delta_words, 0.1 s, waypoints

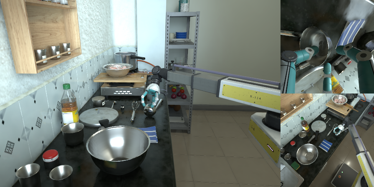R 50 509 1206, -28 73 -63, -30 -69 -66, 43, tips 0 -29 147, 26 15 147, -26 15 147. Camera 589, 0 33 94, 100 1 0

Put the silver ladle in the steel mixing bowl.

R down 1 tipaway 0 close 11t500505500i496498500m504498500
